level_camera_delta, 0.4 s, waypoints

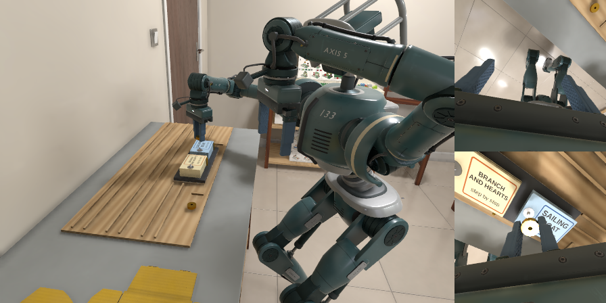R -96 446 1050, 0 100 0, -61 0 79, 26. L 105 252 594, 0 100 0, -27 0 96, 110. Base. Camera 560, 1 43 90, 100 -2 0

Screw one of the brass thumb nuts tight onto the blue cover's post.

R500501497500499500474 L500500500 B500500500
